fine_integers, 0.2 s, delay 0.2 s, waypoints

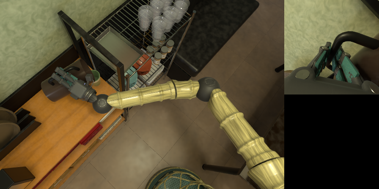R 1017 -45 124, 98 16 13, 18 -37 -91, 15. Camera 555 0 938, 16 -26 -95, -74 -67 6
101660,-4500,12439,-14222,7831,-14506,1484

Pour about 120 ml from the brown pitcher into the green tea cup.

101535,-4722,12801,-14144,7837,-14522,37
